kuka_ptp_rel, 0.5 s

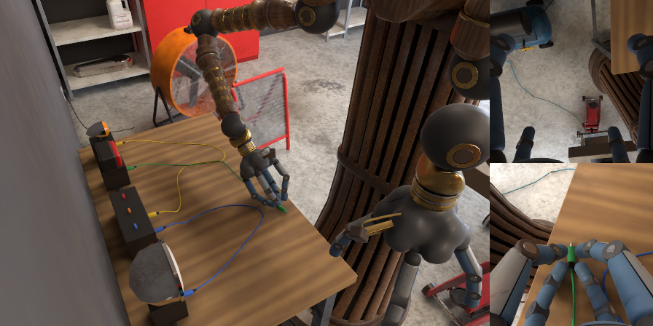R joints 74 79 -142 132 -96 26 -100, 310 -110 39, -11 72 -69, 77 -38 -52, 22, tips 0 -21 179, 21 0 179, 0 21 179, -20 0 179. L joints 83 97 -82 133 -80 91 -12, 468 384 355, -1 0 -100, 46 -89 0, 195, tips 0 110 179, 110 0 179, 0 -110 179, -110 0 179. Torso joints 407. Camera 890 531 898, -44 -63 -63, -81 58 -1

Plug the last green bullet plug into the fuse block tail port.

R: PTP_REL {A1 -0.72, A2 -1.25, A3 -0.93, A4 -1.97, A5 0.33, A6 -0.54, A7 -1.47}
R: GRIP(12.4)
R: SET_thumb({thumb_x 0.0, thumb_y 5.2, thumb_z 0.1})
R: SET_index({index_x -5.2, index_y 0.0, index_z 0.0})
R: SET_middle({middle_x -0.1, middle_y -5.0, middle_z 0.2})
R: SET_ring({ring_x 5.1, ring_y -0.1, ring_z 0.0})
